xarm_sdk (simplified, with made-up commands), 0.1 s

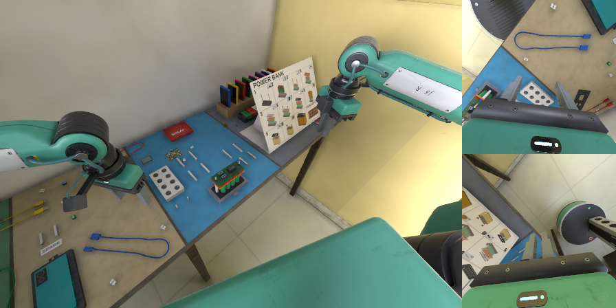R 437 -437 213, 0 0 -100, -99 14 0, 11. L 434 135 147, 1 -1 -100, 54 84 0, 70. Base. Camera 130 -28 559, 65 -23 -73, -33 -94 0
right.set_servo_cartesian([437.2, -437.0, 212.8, 179.9, -0.1, -98.1])
right.set_gripper_position(87)
left.set_servo_cartesian([433.6, 135.4, 147.0, -179.9, 0.5, 147.3])
left.set_gripper_position(544)
base.move(0.0, 0.0, 0.0)

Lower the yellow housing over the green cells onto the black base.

right.set_servo_cartesian([437.2, -437.1, 212.5, 179.9, -0.2, -98.1])
left.set_servo_cartesian([424.7, 189.4, 145.8, -180.2, 0.1, 153.8])
base.move(-0.1, 0.1, 0.0)
